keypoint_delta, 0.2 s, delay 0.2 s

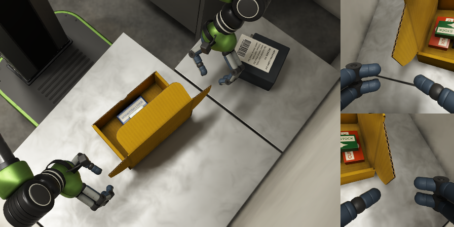R -150 1075 110, 67 74 2, 42 -36 -83, 43, tips 0 -30 130, 12 30 131, -12 30 130. L 116 1076 369, -6 73 -68, -81 36 46, 42, tips 0 30 129, 12 -29 131, -12 -29 131. Base. Camera 2030, 1 97 25, 100 -1 0

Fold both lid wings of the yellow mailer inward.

R529512528506494484491506510t500508500i500492500m500492500 L477510462509495494484506506t500492500i500508500m500508500 B500500500
